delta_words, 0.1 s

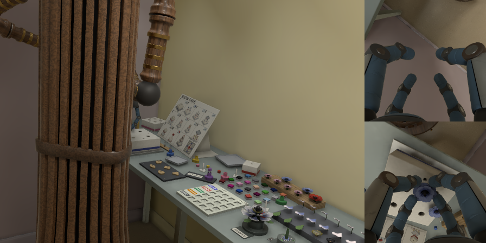R -251 573 1971, 0 100 0, -28 0 96, 39, tips 0 -23 179, 22 0 178, 0 36 179, -37 0 179. L -658 507 2127, 0 100 0, 49 0 -87, 60, tips 0 40 179, 40 0 179, 0 -40 178, -39 0 179. Base. Camera 709, 3 25 97, 99 -10 0

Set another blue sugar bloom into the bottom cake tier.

R left 1 down 14 near 3 tipaway 0 close 15t500502499i497500498m498493498r507502498 L right 0 open 1t500500500i500500500m500499500r499500500 B500500500
